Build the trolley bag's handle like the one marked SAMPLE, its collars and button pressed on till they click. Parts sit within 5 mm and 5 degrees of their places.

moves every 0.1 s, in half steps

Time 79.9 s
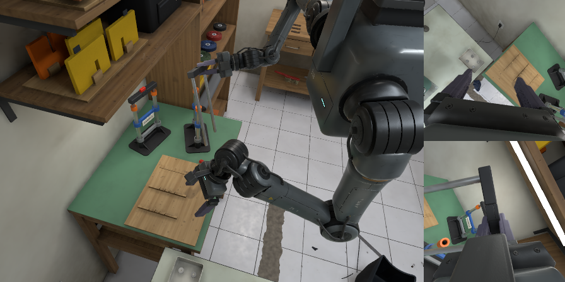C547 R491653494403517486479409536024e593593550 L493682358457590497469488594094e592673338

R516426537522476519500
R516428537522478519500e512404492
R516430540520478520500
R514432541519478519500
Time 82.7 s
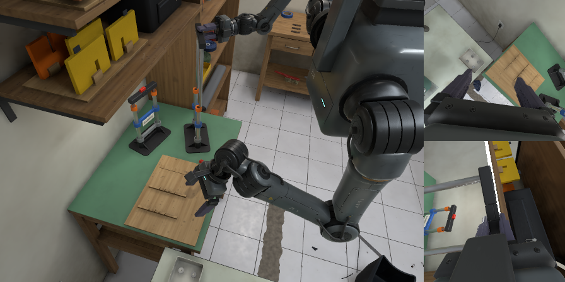C547 R489627513412500453500400500024e595567547 L493682358457590497469489594094e592673338

R486500504
hold
R498506501
R500512500
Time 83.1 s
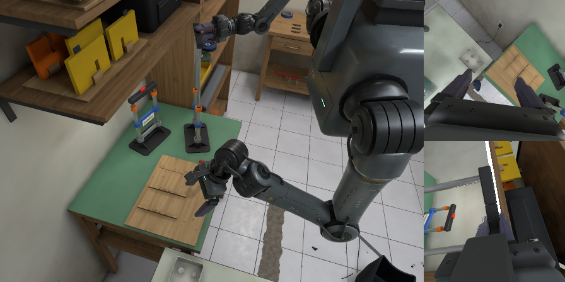C547 R487627514412500453500400500024e595568547 L493682358457590497469489594094e592673338

R500514500
R500516500
R500524500
R500536500
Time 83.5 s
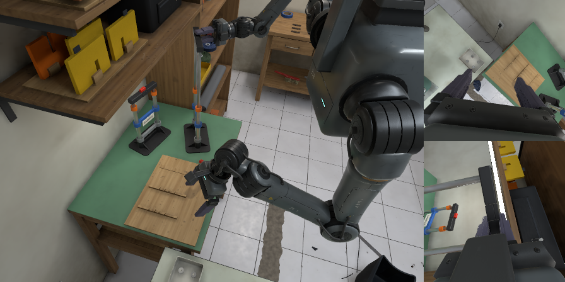C547 R487632514412500453500400500024e595572548 L493682358457590497469489594094e592673338

R500554500
R500572500
R500586500
R500596500
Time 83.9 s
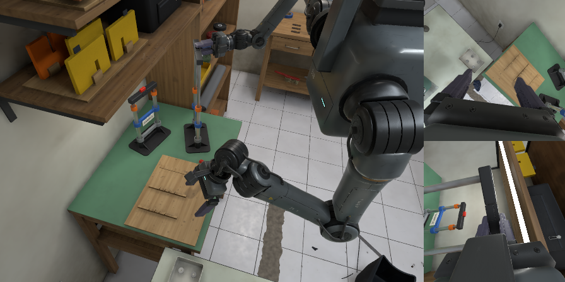C547 R487647514412499453501400500024e593586550 L493682358457590497469489594094e592673338

R500600500
R500600500
R500600500
R500600500
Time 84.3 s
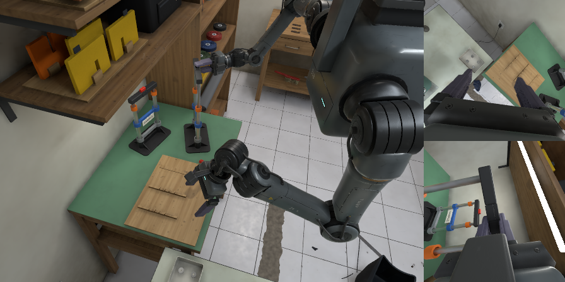C547 R487670514412499453501400500024e592607548 L493682358457590497469489594094e592673338

R500596500
R500588500
R500572500
R500558500
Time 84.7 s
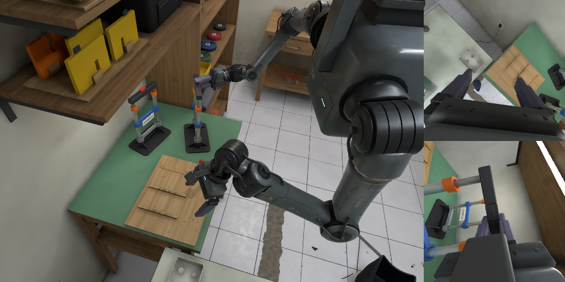C547 R488689514412499453501400500024e590625541 L493682358457590497469489594094e592673338

R498538501
R498522501
R498510501
R500502500
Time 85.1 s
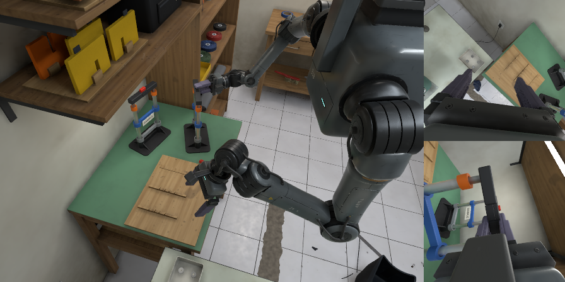C547 R487695514412500453500400500024e590630539 L493682358457590497469489594094e592672338

hold
hold
R502502499500500500518
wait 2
R500502500
